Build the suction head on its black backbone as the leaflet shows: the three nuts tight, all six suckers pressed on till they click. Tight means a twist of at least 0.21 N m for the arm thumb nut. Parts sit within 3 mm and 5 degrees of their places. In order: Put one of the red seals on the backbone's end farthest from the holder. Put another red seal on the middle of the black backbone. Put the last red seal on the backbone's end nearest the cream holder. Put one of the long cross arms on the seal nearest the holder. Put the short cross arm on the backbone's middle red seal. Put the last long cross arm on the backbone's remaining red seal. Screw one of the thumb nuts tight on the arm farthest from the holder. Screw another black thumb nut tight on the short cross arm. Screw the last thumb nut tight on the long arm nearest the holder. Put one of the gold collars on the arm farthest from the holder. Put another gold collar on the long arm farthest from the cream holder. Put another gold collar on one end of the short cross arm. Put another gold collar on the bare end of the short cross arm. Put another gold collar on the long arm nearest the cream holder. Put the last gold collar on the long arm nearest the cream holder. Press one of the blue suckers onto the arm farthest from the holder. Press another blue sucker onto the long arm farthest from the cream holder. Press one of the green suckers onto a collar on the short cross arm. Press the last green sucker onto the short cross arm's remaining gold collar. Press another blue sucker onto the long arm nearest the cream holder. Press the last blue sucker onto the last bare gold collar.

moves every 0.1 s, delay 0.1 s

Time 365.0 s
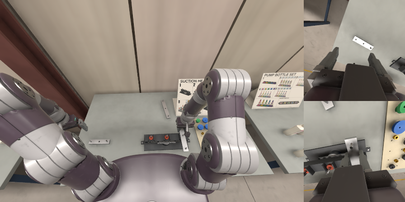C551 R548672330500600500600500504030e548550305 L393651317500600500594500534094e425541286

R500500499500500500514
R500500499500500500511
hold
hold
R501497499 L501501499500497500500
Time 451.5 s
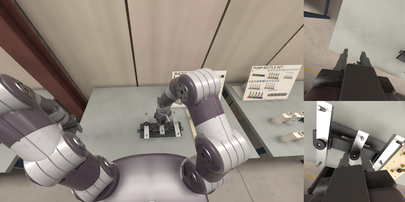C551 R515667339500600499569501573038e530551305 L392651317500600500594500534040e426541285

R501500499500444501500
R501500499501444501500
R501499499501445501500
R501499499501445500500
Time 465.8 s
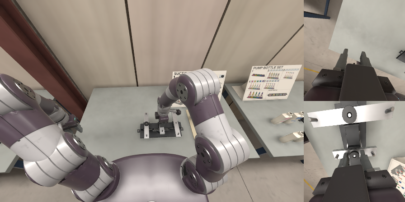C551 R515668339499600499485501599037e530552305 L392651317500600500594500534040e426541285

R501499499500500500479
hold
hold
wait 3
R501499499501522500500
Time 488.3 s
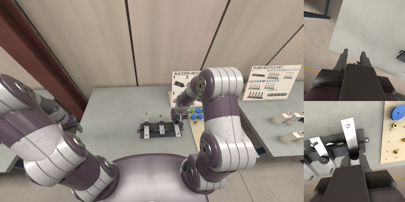C551 R540667341500600500599500483029e544550306 L392651317500600500594500534040e426541285

R502500501500556499500
R502500501500555499500
R502500501500556499500
R503500501500556499500
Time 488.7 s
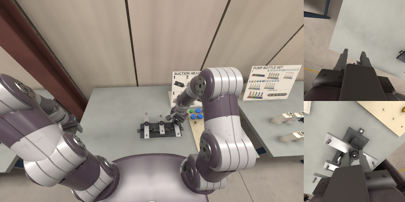C551 R540667341499600500545500411029e544550306 L392651317500600500594500534040e426541285

R503500501500556499500
R503500500500556499500
R503500500500556499500
R503500500500555499500
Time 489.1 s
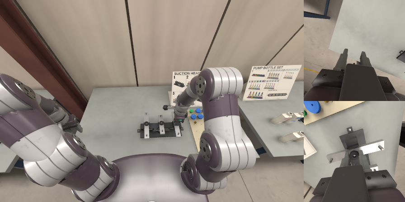C551 R540667341499600500463500407029e544550306 L392651317500600500594500534040e426541285

R503500500500555499500
R503500499500556499500
R503500499500552499515
R502500499499533499509
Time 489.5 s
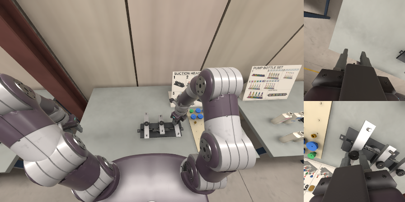C551 R540667341499600500411500454031e544550306 L392651317500600500594500534040e426541285

R502500499500508500500
R501499499500478500500
R500499499500456500500
R500499499500446500500
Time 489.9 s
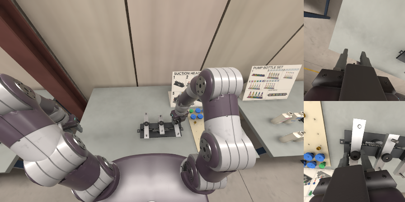C551 R541667341500600500413500451038e544550306 L392651317500600500594500534040e426541285

R501499499500444501500
R501499499500444501500
R501500499500444500500
R500500499500444500500
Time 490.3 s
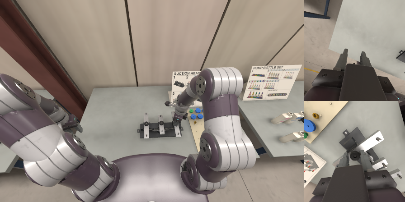C551 R541667341500600500478500402038e544550306 L392651317500600500594500534040e426541285

R500499499500445501500
R501499499500445501500
R501499499500444500500
R501500499500444500500
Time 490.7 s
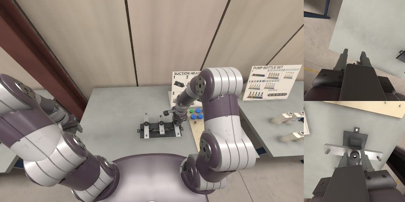C551 R541667341500600500557500418038e544550306 L392651317500600500594500534040e426541285

R501500499500444501500
R501499499500444501500
R500499499500444500500
R500499499500444500500
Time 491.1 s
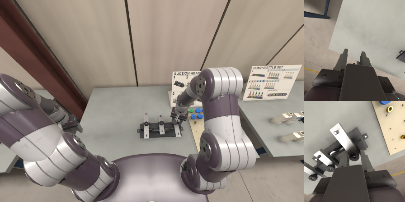C551 R541667341499600500599501488038e544550306 L392651317500600500594500534040e426541285

R501500499500444500500
R501500499500445500500
R501499499500445500500
R501499499500444500500
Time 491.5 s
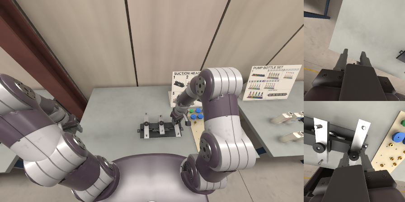C551 R540667341500600500576500565038e544550306 L392651317500600500594500534040e426541285

R501499499500444501500
R500500499500444501500
R500499499500444500500
R501499499500444500500
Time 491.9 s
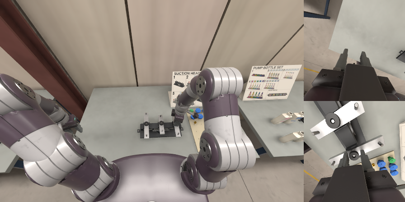C551 R540667341500600500502500600038e544550306 L392651317500600500594500534040e426541285

R501499499500445501500
R501500499501445501500
R501499499501444500500
R501499499500444500500
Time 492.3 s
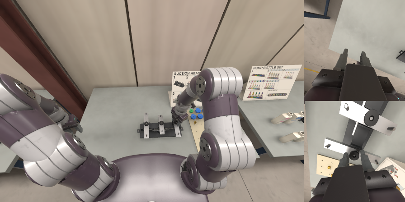C551 R541667341500600500420500561038e544550306 L392651317500600500594500534040e426541285

R500499499500448500500
R500500499500467501500
hold
hold
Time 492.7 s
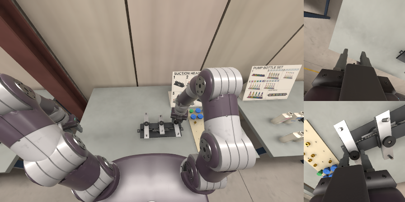C551 R540667341500600500401500515038e544550306 L392651317500600500594500534040e426541285

R501499499500501500478
hold
hold
R501499499501500500500
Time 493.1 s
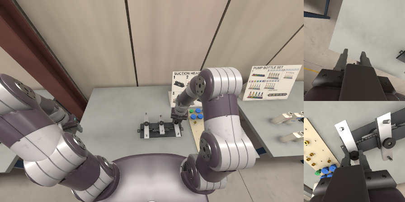C551 R541667341500600499401500515028e544550306 L392651317500600500594500534040e426541285

hold
hold
R502499499500523500500
R502499499500546500500
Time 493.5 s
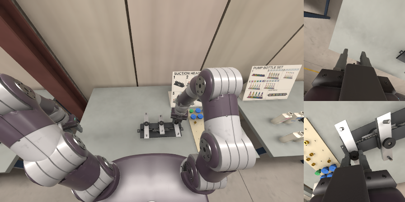C551 R540667341500600500402500519028e544550306 L392651317500600500594500534040e426541285

R501499499500555499500
R501499499500556499500
R501499499500556500500
R501499500500556499500
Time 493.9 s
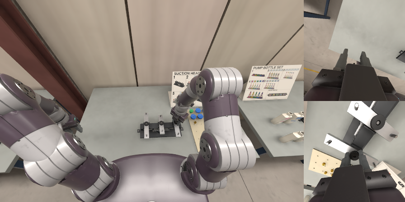C551 R540667341499600500447500585028e544550306 L392651317500600500594500534040e426541285

R501499500500556499500
R501499500500556500500
R501499500500556500500
R501499500500556500500
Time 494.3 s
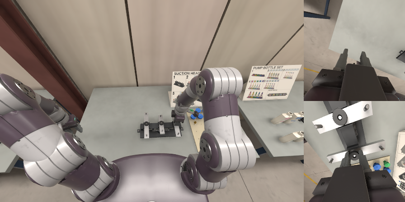C551 R541668341500600500527500596028e544550306 L392651317500600500594500534040e426541285

R501499500500556500500
R501499500500556500500
R501499501500555500500
R501499501500556500500
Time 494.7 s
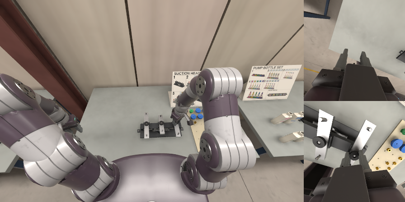C551 R541668341500600500590500544028e544550306 L392651317500600500594500534040e426541285

R501499501500556500500
R502499501500556500500
R502499501500556500500
R502499501500556499500
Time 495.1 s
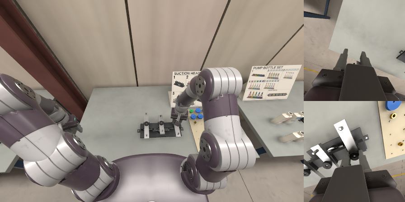C551 R541668341500600500593500463028e544550306 L392651317500600500594500534040e426541285

R502499501500556499500
R502499501500556499500
R502499501500556499500
R502499500500555499500
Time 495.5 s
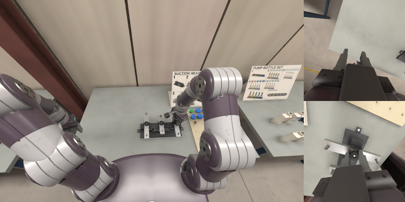C551 R540668341499600500535500406028e544550307 L392651317500600500594500534040e426541285

R502499500500556499500
R502499500500556499500
R502499500500556499500
R502499500500556499500
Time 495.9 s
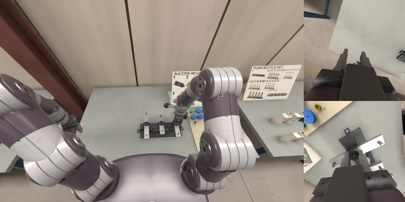C551 R540668341499600500445500417028e544550306 L392651317500600500594500534040e426541285

R502499500500556499500
R502499500500552499514
R502499499500532499509
R502499499500511500500
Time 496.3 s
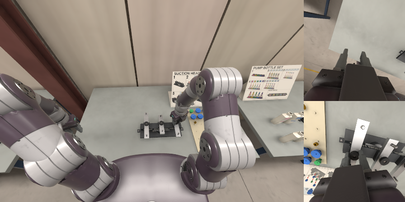C551 R540668341500600500405500469042e544550306 L392651317500600500594500534040e426541285

R501500499500502500500
R501500499500496500500
R500499499500476500500
R501499499500456500500
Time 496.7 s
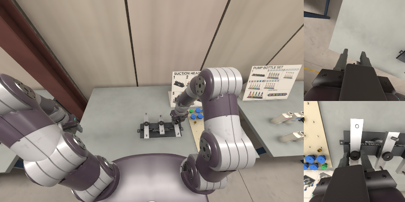C551 R541668341500600500406500466037e544550306 L392651317500600500594500534040e426541285

R501499499500446500500
R501499499500444500500
R500499499500444501500
R500500499500445501500
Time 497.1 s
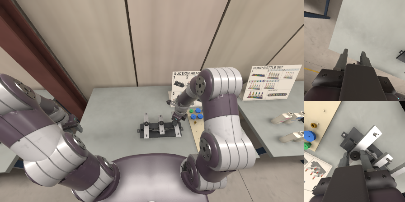C551 R541668341500600500458500409037e544550306 L392651317500600500594500534040e426541285

R501500499500445500500
R501499499500444500500
R501499499500444501500
R501499499500444501500
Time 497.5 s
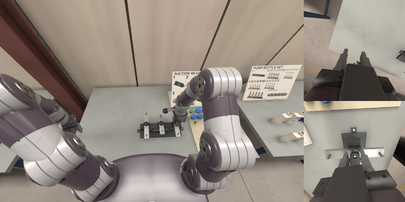C551 R541668341500600500539500408037e544550306 L392651317500600500594500534040e426541285

R501499499500444500500
R500499499500444500500
R500500499500445500500
R501500499500445500500
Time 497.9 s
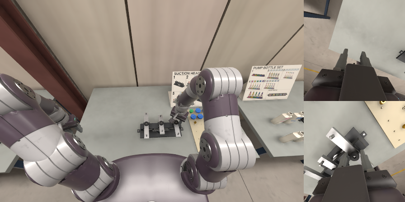C551 R540668341500600500595500468037e544550306 L392651317500600500594500534040e426541285

R501499499500444500500
R501499499500444501500
R500499499500444501500
R501500499500444500500
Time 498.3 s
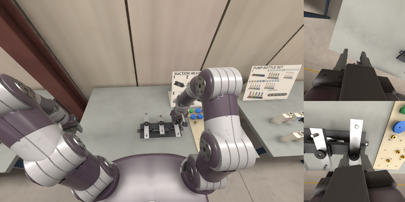C551 R541668341499600500588501548037e544550306 L392651317500600500594500534040e426541285

R501500499500444500500
R501499499500445500500
R501499499500445500500
R500499499500444500500
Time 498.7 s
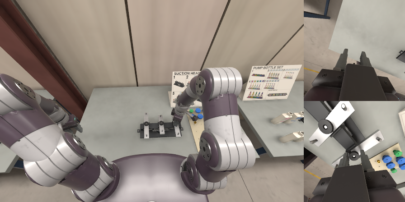C551 R541668341500600500523500597037e544550306 L392651317500600500594500534040e426541285

R500499499500444501500
R501499499501444501500
R501500499501444501500
R501500499500444500500
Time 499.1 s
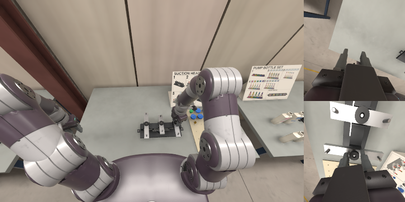C551 R541668341500600500443500582037e544550306 L392651317500600500594500534040e426541285

R501499499500445500500
R500499499500448500500
R500499499500468500500
R501499499500489501500
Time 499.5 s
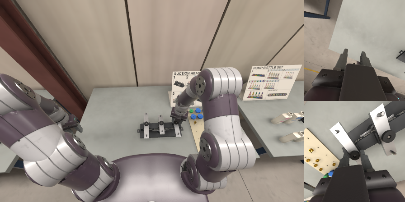C551 R540668341500600500402500519037e544550306 L392651317500600500594500534040e426541285

hold
R501500499500500500479
hold
hold
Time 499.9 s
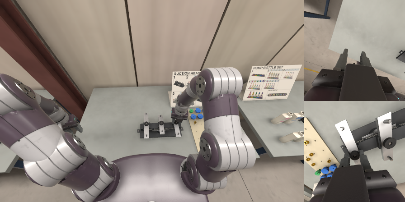C551 R540668341500600500401500515028e544550306 L392651317500600500594500534040e426541285

hold
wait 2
R501500499500523500500
R501500499500547500500
R501500499500556499500
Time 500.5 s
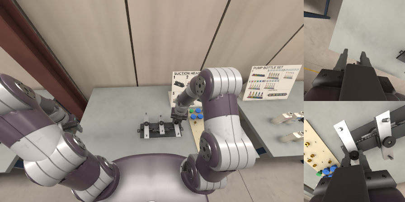C551 R540668341500600500407500537028e544550306 L392651317500600500594500534040e426541285

R501500499500556499500
R501500499500556499500
R501500499500555499500
R501500500500555499500
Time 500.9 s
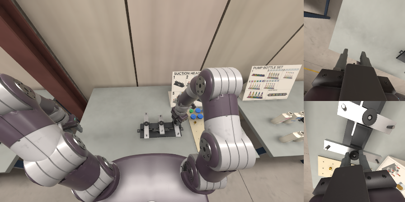C551 R541668341499600500476500597028e544550306 L392651317500600500594500534040e426541285

R501500500500556499500
R501500500500556499500
R501500500500556500500
R501500500500556500500
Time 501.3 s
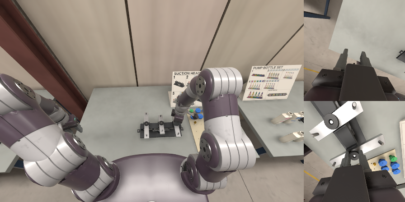C551 R541668341500600500556500583028e544550306 L392651317500600500594500534040e426541285

R501500501500556500500
R501500501500556500500
R501500501500556500500
R501500501500556500500
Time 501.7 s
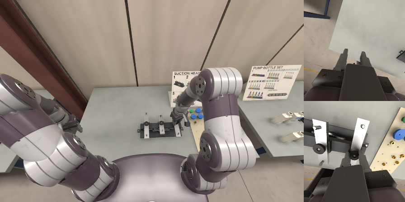C551 R541668341500600500597500525028e544550307 L392651317500600500594500534040e426541285

R501500501500556500500
R502500501500555500500
R502500501500556499500
R502500501500556499500
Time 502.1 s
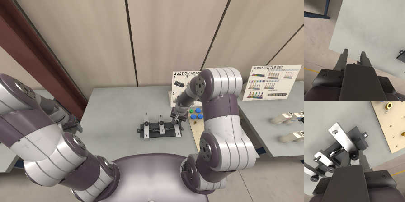C551 R540668341500600500583500445028e544550307 L392651317500600500594500534040e426541285

R502500501500556499500
R503500501500555499500
R503500501500555499500
R503500500500556499500
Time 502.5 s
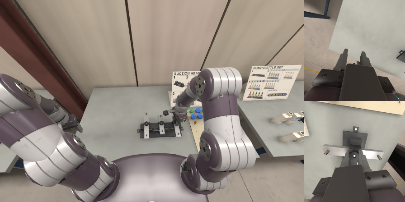C551 R540668341499600500515500401028e544551307 L392651317500600500594500534040e426541285

R503500500500556499500
R503500500500556499500
R503500500500556499500
R503500499499556499500
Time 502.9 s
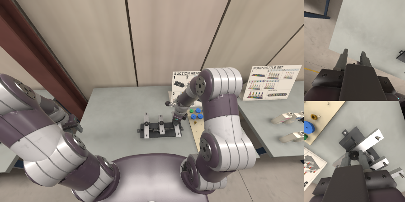C551 R540668341499600500437500423028e544550306 L392651317500600500594500534040e426541285

R502500499499552499515
R502500499500533499509
R502499499500512500500
R501499499
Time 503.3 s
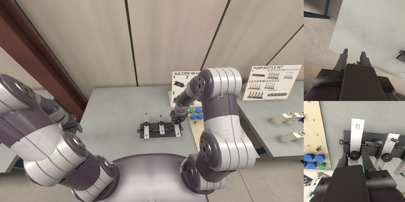C551 R540668341500600500404500473037e544551306 L392651317500600500594500534040e426541285

R500499499500496500500
R500500499500478500500
R501499499500459500500
R501499499500450500500
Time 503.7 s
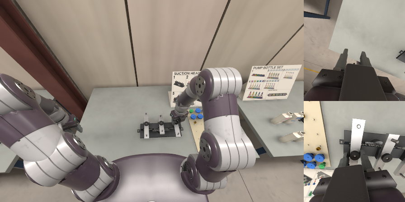C551 R540668341500600500412500453037e544551306 L392651317500600500594500534040e426541285

R501499499500448500500
R501500499500448501500
R501500499500448501500
R500499499500448501500
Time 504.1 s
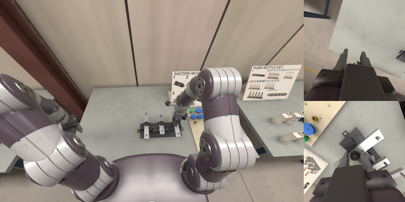C551 R541668341500600500470500404037e544551306 L392651317500600500594500534040e426541285

R500499499500448500500
R501499499500448500500
R501500499500449501500
R501500499500449501500
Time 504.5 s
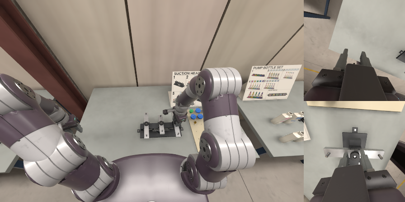C551 R541668341500600500546500411037e544551306 L392651317500600500594500534040e426541285

R501499499500448500500
R501499499500448500500
R500499499500448500500
R500499499500448500500
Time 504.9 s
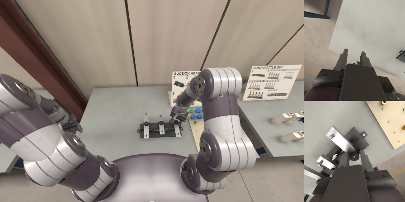C551 R541668341500600500595500469037e544551306 L392651317500600500594500534040e426541285

R501499499500448500500
R501500499500449501500
R501500499500449501500
R501499499500448500500
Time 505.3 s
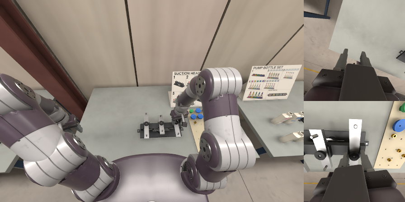C551 R541668341499600500585501553037e544551306 L392651317500600500594500534040e426541285

R501499499500448500500
R500499499500448500500
R500500499500452500500
R501499499500470500500
